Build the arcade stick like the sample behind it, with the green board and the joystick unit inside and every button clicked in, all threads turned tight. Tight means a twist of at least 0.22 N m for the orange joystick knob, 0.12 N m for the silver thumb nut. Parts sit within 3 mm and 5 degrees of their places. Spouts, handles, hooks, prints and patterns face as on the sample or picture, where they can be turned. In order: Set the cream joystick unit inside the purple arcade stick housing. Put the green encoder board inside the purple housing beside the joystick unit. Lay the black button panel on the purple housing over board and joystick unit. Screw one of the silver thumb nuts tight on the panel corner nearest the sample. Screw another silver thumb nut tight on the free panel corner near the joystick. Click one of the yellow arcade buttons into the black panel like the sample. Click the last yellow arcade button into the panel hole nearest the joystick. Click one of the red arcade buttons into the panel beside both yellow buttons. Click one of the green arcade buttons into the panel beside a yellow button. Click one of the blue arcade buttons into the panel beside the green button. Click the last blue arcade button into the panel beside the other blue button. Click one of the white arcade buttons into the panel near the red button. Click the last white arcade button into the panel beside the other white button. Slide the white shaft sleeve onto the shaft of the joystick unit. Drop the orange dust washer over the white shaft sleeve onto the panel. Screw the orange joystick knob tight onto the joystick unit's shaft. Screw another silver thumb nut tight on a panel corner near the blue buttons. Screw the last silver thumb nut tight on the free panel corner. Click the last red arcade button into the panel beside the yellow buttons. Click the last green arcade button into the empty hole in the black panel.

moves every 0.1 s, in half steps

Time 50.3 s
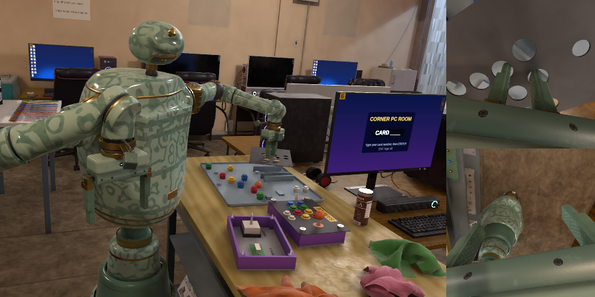C516 R453593432500600500427500432110e386567430 L565627666500600501573499569027e496558683

L478494391499496501500
L478496391499496501500
L478498393497496500500
L477498392499496501500
L478496391499496501500
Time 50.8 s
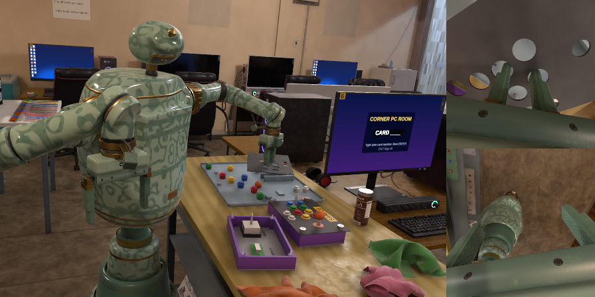C516 R453593432500600500427500432110e386567430 L559626637500600501569499572027e503557681

L480496392499496501500
L478496393499496501500
L477496395500496500500
L480496395499496499500e566504456
L478496393497494500500
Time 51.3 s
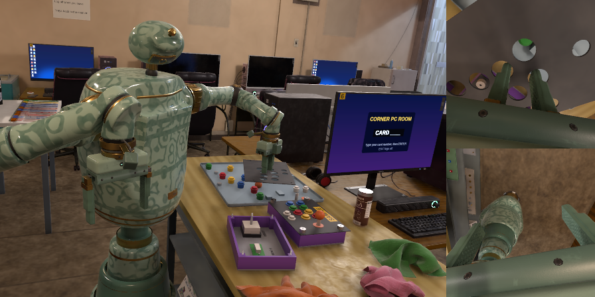C516 R453593432500600500427500432110e386567430 L554626607501600501566499575027e519560671

L478494396499494501500
L478496396499496501500
L480494395500496500500
L480494395500496500500
L480496395499496499500
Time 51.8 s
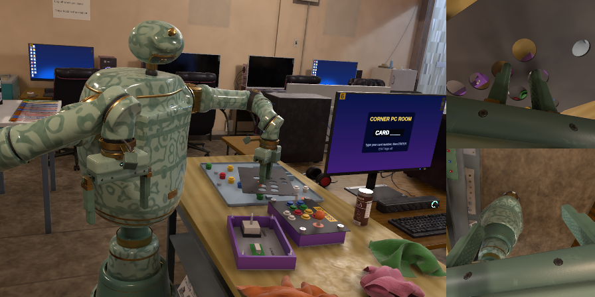C516 R453593432500600500427500432110e386566430 L549625578500600501562499578027e539561651

L478496396497496500500e549494403
L478494396499496501500e543490398
L480494395500496500500
L480496395499496499500
L480496395497496500500
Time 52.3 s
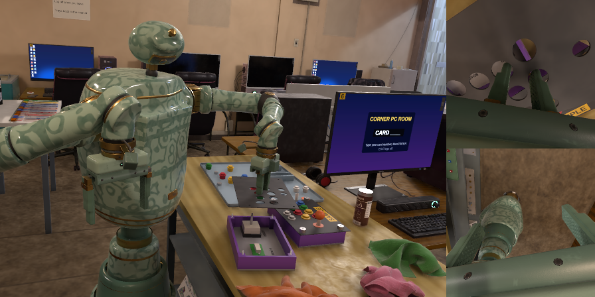C516 R453593432500600500427500432110e386567430 L543624548500600501559499581027e550559621

L478498396497496500500
L478502396499496499500
L482512401499496499500
L486534419
L489552442
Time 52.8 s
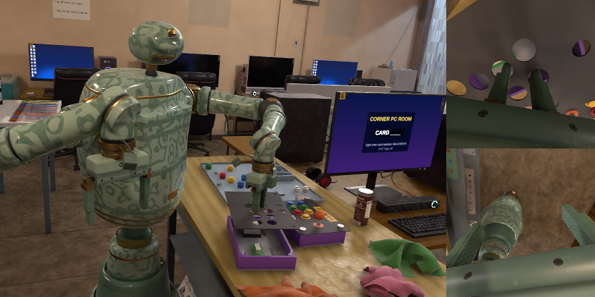C516 R453594432500600500427500432110e386567430 L538630522500600501556499583027e549561594

L495552472
L502540493
L501522501
hold
hold
hold
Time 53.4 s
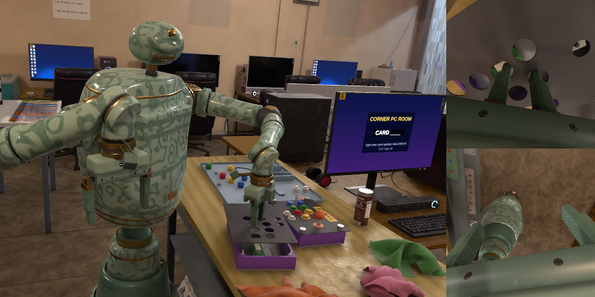C516 R453593432500600500427500432110e386567430 L538637520501600501556499583027e548568589

hold
L501498501
L503498503
hold
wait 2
L499514501
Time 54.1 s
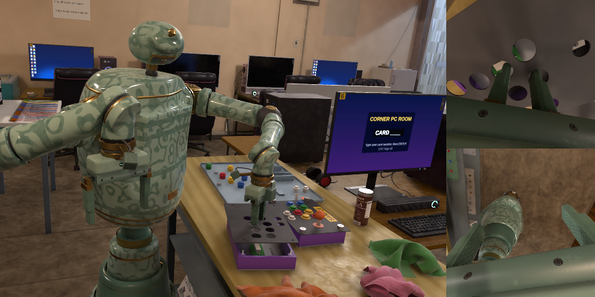C516 R453593432500600500427500432110e386567430 L538637520501600501556499583027e548568590

L499528501500500503500
L499530501
L499526501500500500500
L497522500
L499516499
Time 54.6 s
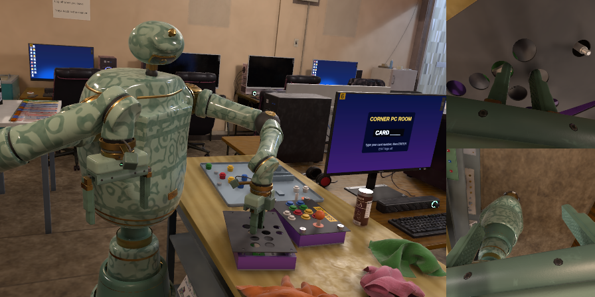C516 R453593432500600500427500432110e386567430 L538645520500600501556500583027e547573590

L499516501
L499514501
L500508500
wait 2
L500498500
hold
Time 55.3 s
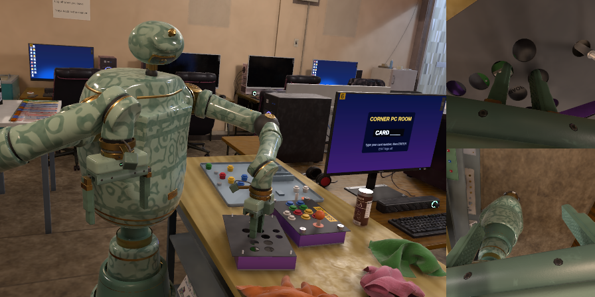C516 R453593432500600500427500432110e386567430 L538648520500600501556500583027e547575589

hold
hold
L499500501500500500514
hold
hold
hold
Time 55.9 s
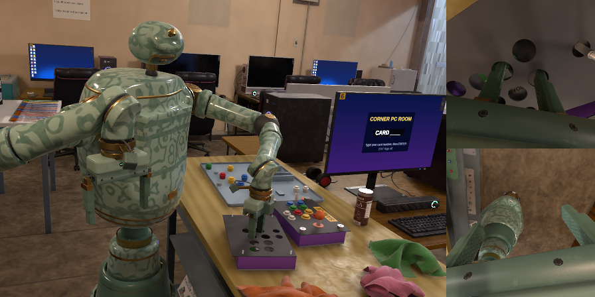C516 R453593432500600500427500432110e386567430 L538648520500600501556500583041e547575589

L500490503
L501468501
L501446504
L501424513
L505422534500498500488
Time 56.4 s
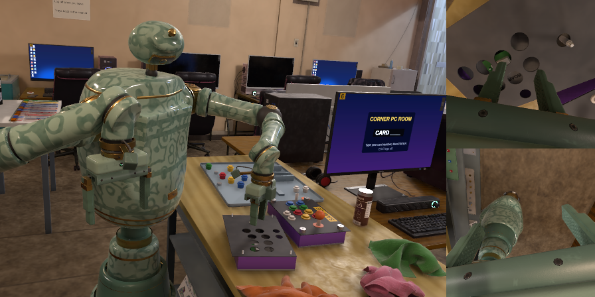C516 R453593432500600500427500432110e386567430 L539634522500600500556500583041e548567591

L513444568
L519470595
L520486605
L519494606
L519498606501498501500
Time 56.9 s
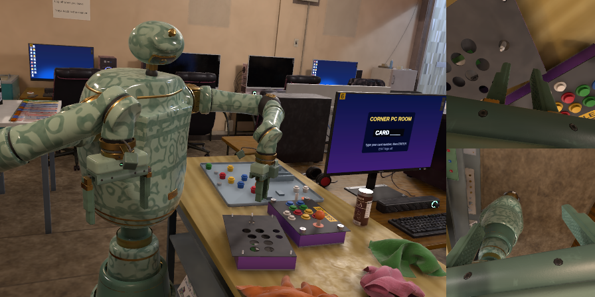C516 R453593432500600500427500432110e386567430 L543628548500600500555500583029e551560616

L519500606
L519500609
L517502608
L517502608503498500500
L517500608
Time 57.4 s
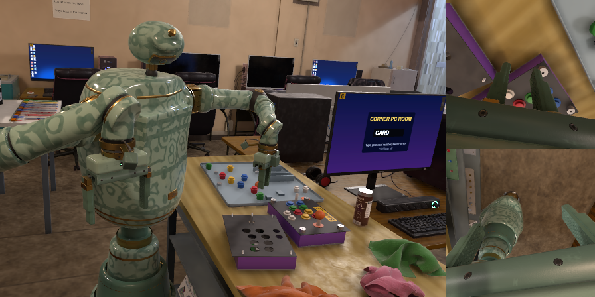C516 R453593432500600500427500432110e386567430 L548628578500600500554500584029e542560646

L515500608
L512502608500498500500
L513502606
L513500606
L510500606503498500500
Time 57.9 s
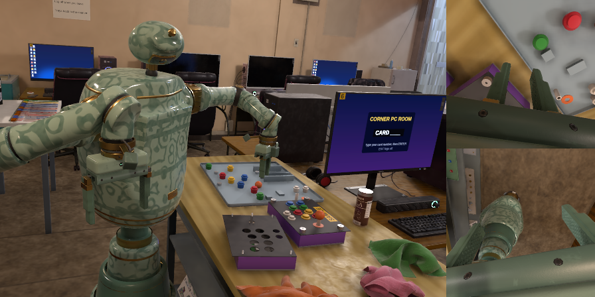C516 R453593432500600500427500432110e386567430 L552628607500600500553500585029e522560669

L509500608
L510500606501498501500
L509500605500498500500
L506500605
L505500606
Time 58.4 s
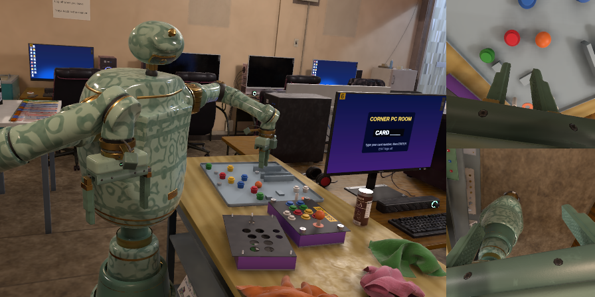C516 R453593432500600500427500432110e386567430 L554628637500600500552500585029e501558682

L506498605503498500500e443500521
L506498605
L503500605500498500500
L503502608
L503504605e470506506
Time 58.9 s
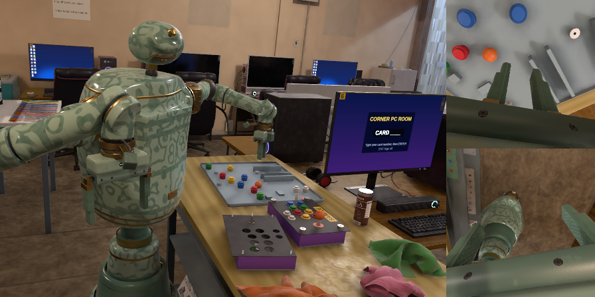C516 R453593432500600500427500432110e386567430 L554628667500600500551500586029e488558685

L503510602e479510504
L503522602501498499500e493508501
L502538592e503508500
L503556572e513512499
L503564547
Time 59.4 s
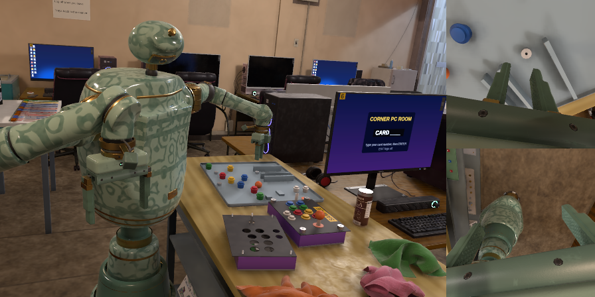C516 R453593432500600500427500432110e386567430 L554639691500600500550501587029e486560686

L502554523
L501536504
L500516497
hold
hold
hold
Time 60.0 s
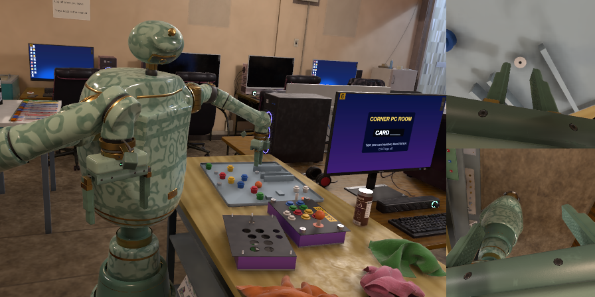C516 R453593432500600500427500432110e386567430 L555645693500600500550500587029e489561685

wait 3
L499500499
hold
L500500500
hold
hold
L500510500
L500526500
L500534500
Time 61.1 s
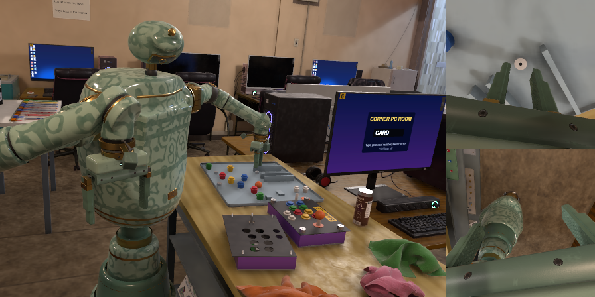C516 R453593432500600500427500432110e386567430 L555648692500600500550500586029e491561685

L499536501
L499530501
L500524500
L500514500
hold
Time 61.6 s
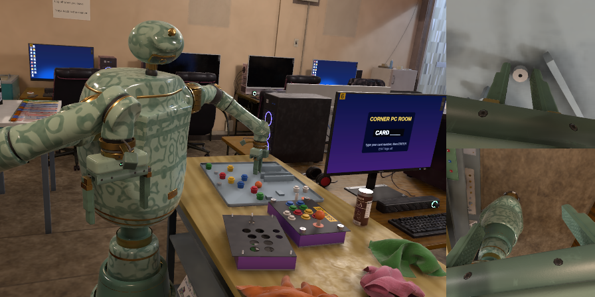C516 R453593432500600500427500432110e386567430 L555656693500600500550500586029e495562684

hold
L499500499500500500471
hold
hold
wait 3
L500474500
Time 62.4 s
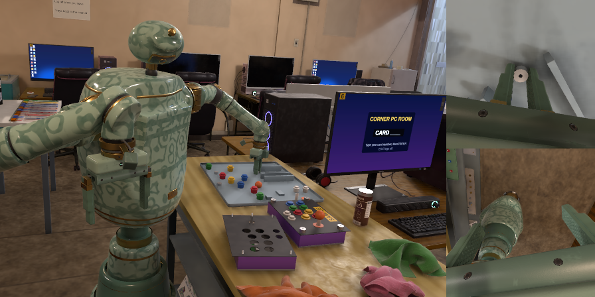C516 R453593432500600500427500432110e386567430 L555656692500600500550500586019e495562684

L499446499e469500511
L499422493e460500510
L499406482
L500408456500494500500
L500422431499486501500
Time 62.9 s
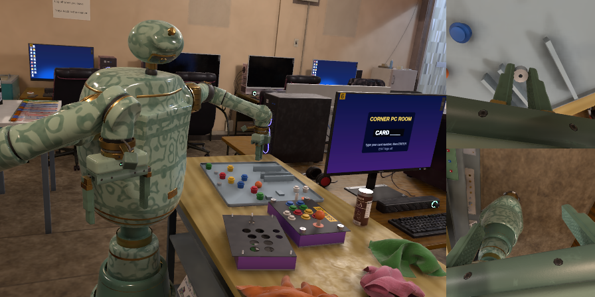C516 R453593432500600500427500432110e386566430 L554635687501600500548499587019e485560686

L499444409500480503500
L498466397500476503500
L500482390499474501500e521496496
L500492387497472500500e530502494
L500494387499470501500e541500491
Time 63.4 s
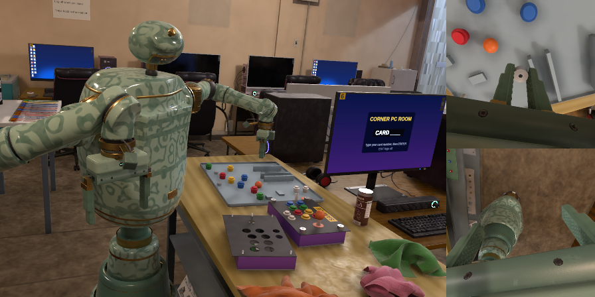C516 R453593432500600500427500432110e386567430 L555626660500600501527499596019e489557685

L497496387499470501500e553502486
L497496387500470500500
L498496388500470500500
L498496388497468500500
L498496388497468500500
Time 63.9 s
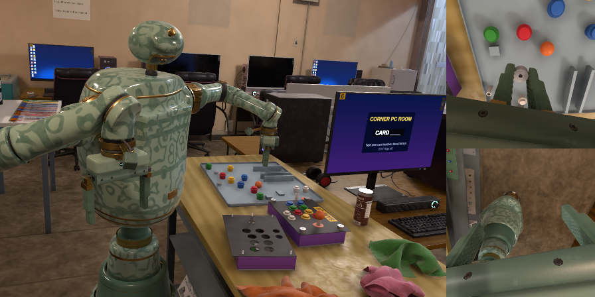C516 R453593432500600500427500432110e386567430 L555625628500600501498499600019e506558679

L498494388500468500500
L498494388500468500500
L500496390497468500500
L500496390497468500500
L498494391500470500500e575502422
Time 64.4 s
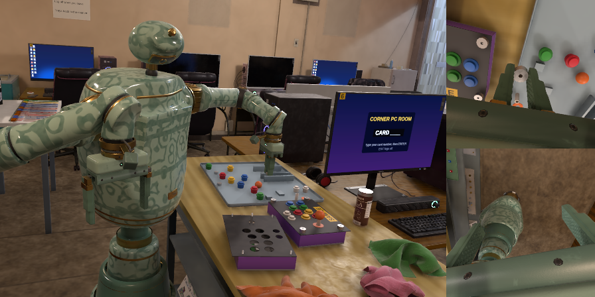C516 R453593432500600500427500432110e386567430 L555624597500600501468499595019e528561663

L498494391500470500500e571494412
L500496390499472499500
L498498391499472499500
L497502390497474500500
L498510394497478500500
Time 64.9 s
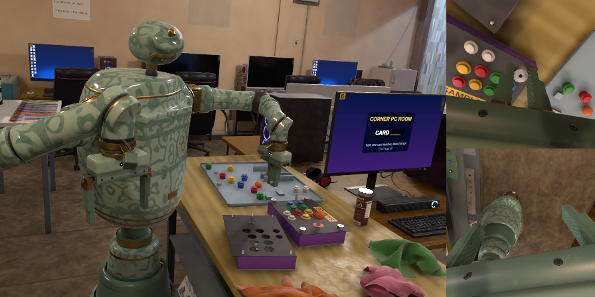C516 R453593432500600500427500432110e386567430 L555624566500600501444499583019e546560637

L499532409500484500500
L500550431
L499552465497498500500
L500544492
L501524504
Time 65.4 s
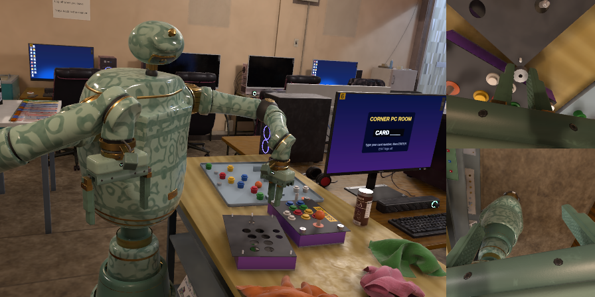C516 R453593432500600500427500432110e386567430 L555635551499600501438499578019e549566621

hold
hold
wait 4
L499500501
hold
hold
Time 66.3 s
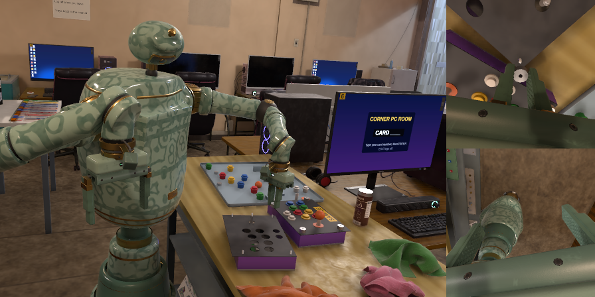C516 R453593432500600500427500432110e386567430 L555636551499600500438499578019e549567622

hold
L500516500
L500532500
L500534500
L500526500
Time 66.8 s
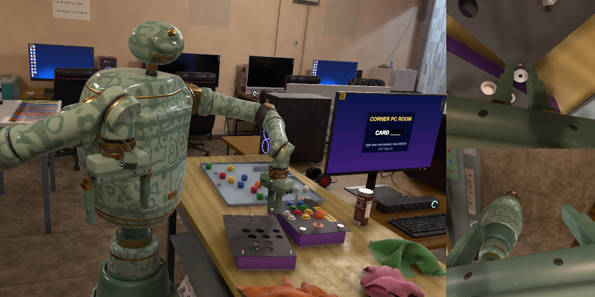C516 R453593432500600500427500432110e386567430 L555642551499600500438499578019e549570621

L499520501
L497516500
L499516501
hold
hold
L499506501500500500500
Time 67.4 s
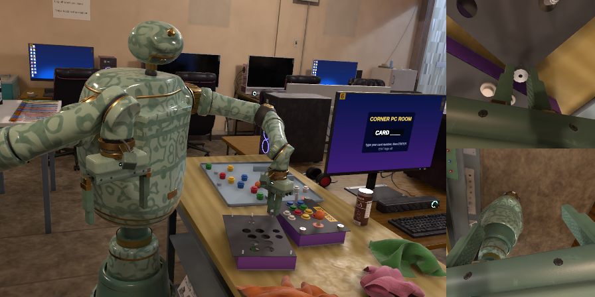C516 R453593432500600500427500432110e386567430 L555643551500600500438500578019e549571621

L499496501
L500492503
hold
hold
hold
hold
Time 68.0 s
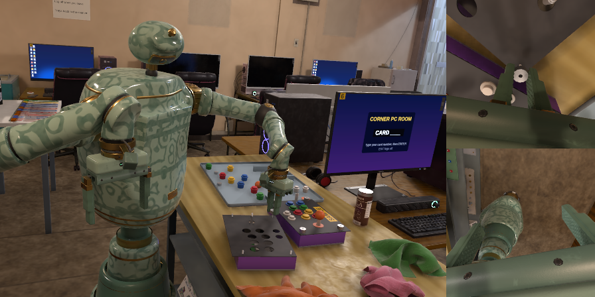C516 R453593432500600500427500432110e386567430 L555642551500600500438500578019e549571621

L500502500
L499506499
L499508499
L500510500
L500510500
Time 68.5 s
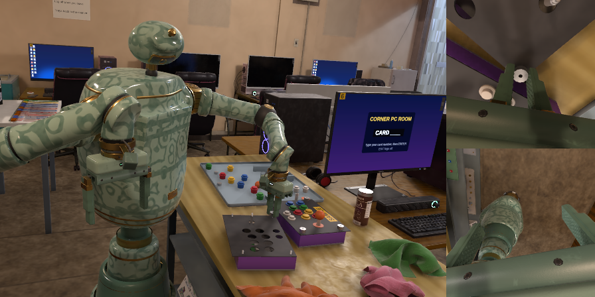C516 R453593432500600500427500432110e386567430 L555644551500600500438500578019e549572621

L501506501501500499500
L500500500500500500500
hold
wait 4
L501500501500544500500
L501500501500590500500
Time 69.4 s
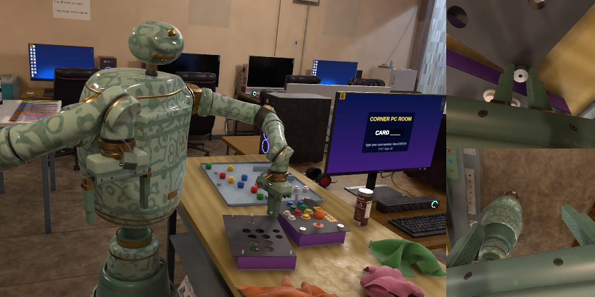C516 R453593432500600500427500432110e386567430 L555644551500600500458500591019e549572621

L501500501499604499500
L501500501499606499500
L501500501499606499500
L503500500499604499500
L503500500499604499500
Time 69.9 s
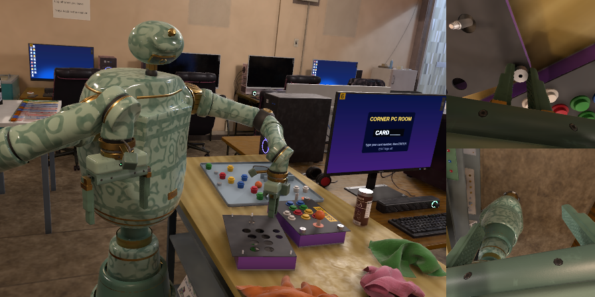C516 R453593432500600500427500432110e386567430 L555645551500600500555500583019e548576621

L503500500499606499500
L501500499499606499500
L501500499497604500500
L501500499497606500500
L500500500497606500500
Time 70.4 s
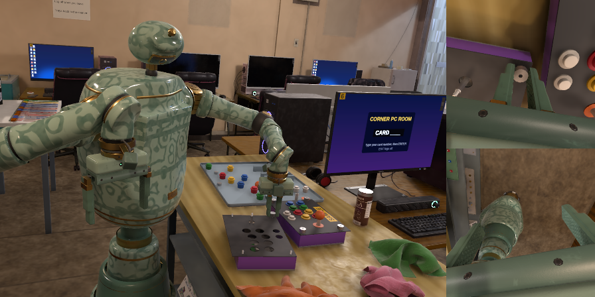C516 R453593432500600500427500432110e386567430 L555645551500600500600500497019e547579622

L500500500499604501500
L500500500499604501500
L500500500499606501500
L500500500499606501500
L500500500499606501500
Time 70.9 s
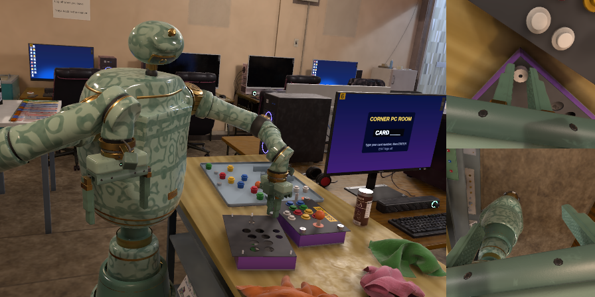C516 R453593432500600500427500432110e386567430 L555645551500600500550500413019e546582622

L500500500500606500500
L500500500500606500500
L500500500499604501500
L500500500499604501500
L500500500500606500500
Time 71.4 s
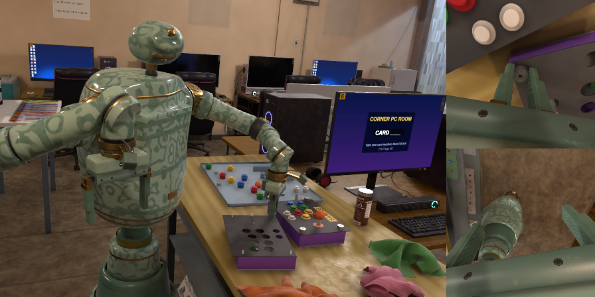C516 R453593432500600500427500432110e386567430 L555645551500600501453500412019e545585622

L500500500500606500500
L500500500499606501500
L501500501499606501500
L501500501499606501500
L501500501500606500500e492518500
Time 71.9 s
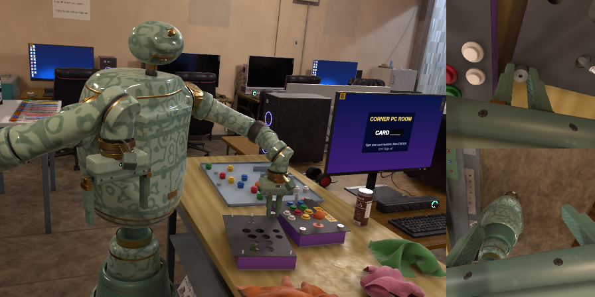C516 R453593432500600500427500432110e386567430 L555645551500600501400500494019e543588622

L501500501500598500500
L501500501499560501500
hold
L501500501500502500500
hold
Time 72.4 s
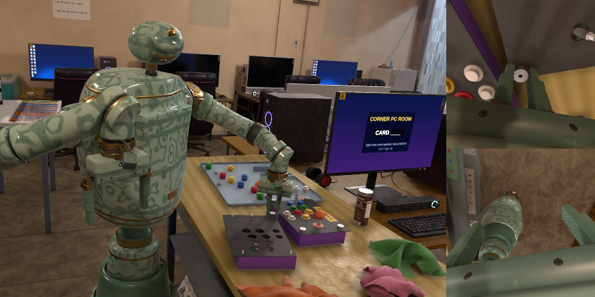C516 R453593432500600500427500432110e386567430 L555645551500600501405500531019e542591622

L501500501500498500510
L501500501500494500508
L500498500500484500500
L497498500500448500500
L497498500500412500500
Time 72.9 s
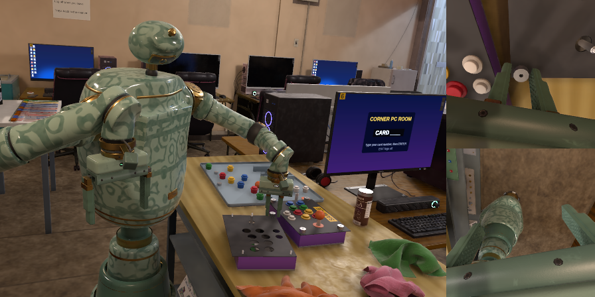C516 R453593432500600500427500432110e386567430 L555645551500600501400500502027e543590622

L500500500499396501500
L500500500499392501500
L500498500501392501500
L499498501501394501500
L500498500500394500500
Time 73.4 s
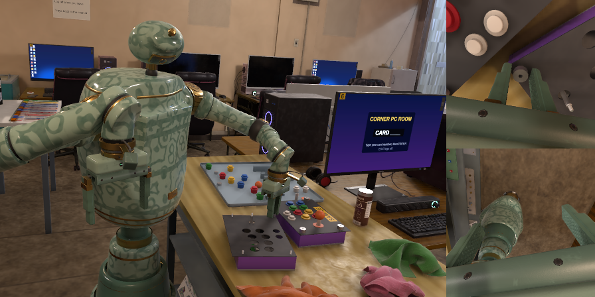C516 R453593432500600500427500432110e386567430 L555644551499600500446500416027e544586622

L499500501500392500500
L500500500500392500500
L500500500501394501500
L500498500501394501500
L500498500500392500500
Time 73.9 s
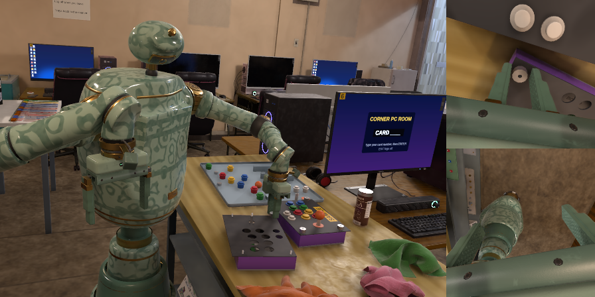C516 R453593432500600500427500432110e386567430 L555644551499600500545500411027e546582622

L499500501500392500500
L499498501500392500500
L500498500501394501500
L500498500501394501500e503494497
L500500500500392500500
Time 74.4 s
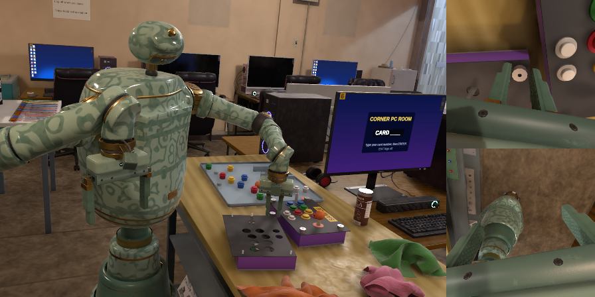C516 R453593432500600500427500432110e386567430 L555644551500600500600500493027e547580622

L499500501500392500500
L499498501500392500500
L500498500501394501500
L500500500501394501500
L500500500500392500500
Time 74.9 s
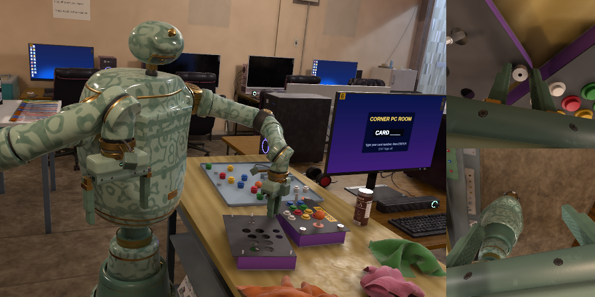C516 R453593432500600500427500432110e386567430 L555645551500600500557500582027e548576621

L499498501500392500500
L499498501500394500500
L500500500500394500500
L499500499500392500500
L499498501500392500500
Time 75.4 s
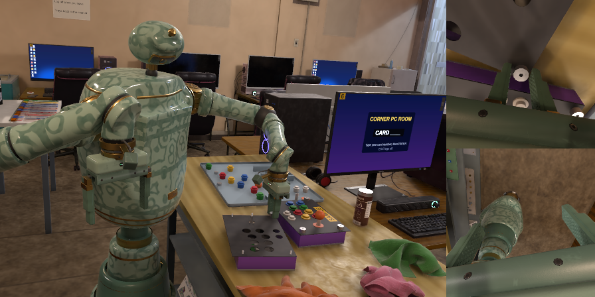C516 R453593432500600500427500432110e386567430 L555645551500600500458500591027e549572621

L499498501500402500473
L500498500500444500500
L500500500500494500500
L500500500500548500500
L500500500500588500500
